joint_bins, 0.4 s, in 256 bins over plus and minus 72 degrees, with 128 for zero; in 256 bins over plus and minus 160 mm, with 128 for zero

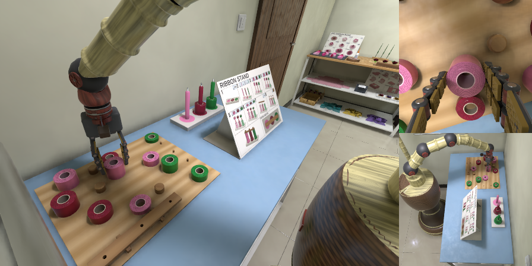R joints -14 48 27 55 0 51 40, 750 185 835, -1 0 -100, 43 90 -1, 56. Torso joints 244. Base. Camera 288 416 1262, 44 -70 -55, -83 -56 5

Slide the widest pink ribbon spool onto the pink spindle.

128 124 128 130 128 129 128 89 128 128 128 128
